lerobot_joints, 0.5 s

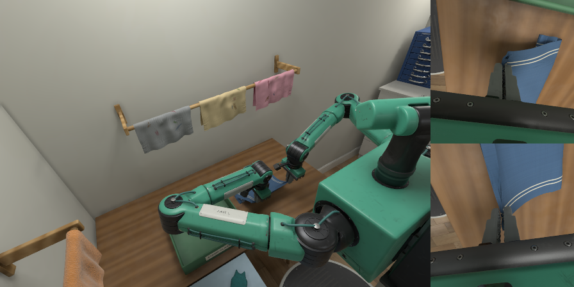R joints 94 24 -103 125 79 -81 14, 425 -34 895, 14 0 -99, 99 -2 14, 6. L joints 93 48 -102 136 76 -81 -2, 418 168 899, 15 -1 -99, 99 -2 15, 2. Torso joints 591. Base. Camera -103 559 1730, 74 -32 -60, -48 -87 -13
{"right_j1.pos": 94.4, "right_j2.pos": 24.0, "right_j3.pos": -102.6, "right_j4.pos": 125.3, "right_j5.pos": 78.8, "right_j6.pos": -80.5, "right_j7.pos": 13.5, "right_grip.pos": 6, "left_j1.pos": 93.3, "left_j2.pos": 48.3, "left_j3.pos": -102.4, "left_j4.pos": 136.0, "left_j5.pos": 75.6, "left_j6.pos": -80.5, "left_j7.pos": -2.0, "left_grip.pos": 2, "t1.pos": 591.1, "forward.pos": 0.0, "left.pos": 0.0, "turn_left.pos": 0.0}

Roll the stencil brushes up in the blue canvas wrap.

{"right_j1.pos": 91.0, "right_j2.pos": 22.9, "right_j3.pos": -106.5, "right_j4.pos": 125.0, "right_j5.pos": 74.8, "right_j6.pos": -78.0, "right_j7.pos": 15.3, "right_grip.pos": 4, "left_j1.pos": 88.6, "left_j2.pos": 47.7, "left_j3.pos": -105.9, "left_j4.pos": 135.8, "left_j5.pos": 70.1, "left_j6.pos": -78.2, "left_j7.pos": -0.4, "left_grip.pos": 3, "t1.pos": 592.4, "forward.pos": 0.0, "left.pos": 0.0, "turn_left.pos": 0.0}
